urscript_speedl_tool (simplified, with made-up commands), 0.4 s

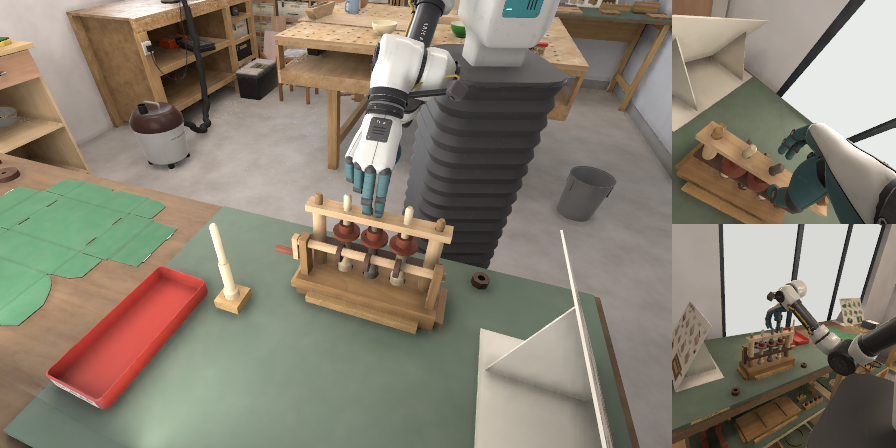R 77 363 496, 0 100 0, -34 0 -94, 44, tips 15 17 124, 24 76 125, 6 76 126, -10 40 66, -21 39 60. Base. Camera 607, 0 65 76, 100 -1 0

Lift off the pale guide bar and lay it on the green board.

speedl(in_tool([-0.001, 0.005, 0.064, -0.01, -0.01, 0.00]), a=5)
rq_move(161)
set_thumb([0.000, 0.011, 0.000])
set_index([0.000, -0.006, 0.000])
set_middle([0.000, -0.010, -0.001])
set_ring([0.000, 0.000, 0.000])
set_little([0.000, 0.000, 0.000])
set_base([0.000, 0.000, 0.000])
